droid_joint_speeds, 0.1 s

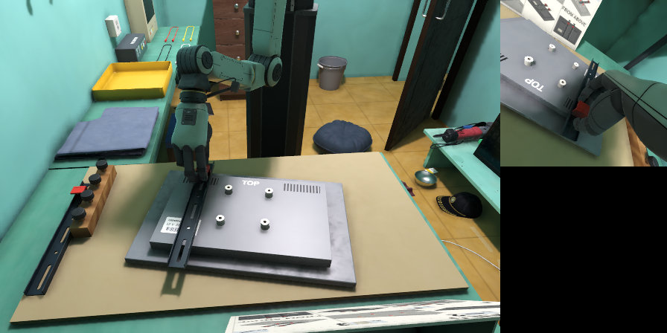R joints 22 1 117 16 -86 -23, 534 -109 87, -3 1 -100, 100 7 -2, 38, tips 19 29 148, 31 84 150, 9 87 150, -13 48 80. Torso joints 684. Base. Camera 1128 142 595, -76 -16 -62, -20 98 -1

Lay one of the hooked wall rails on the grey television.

[0.00, 0.02, 0.04, 0.00, -0.06, 0.02, 0.68, 0.000, 0.000, 0.000, 0.000, 0.000, 0.000, 0.000, -0.014, 0.000, 0.000, 0.000, 0.000, 0.000, 0.000, 0.000, 0.00]
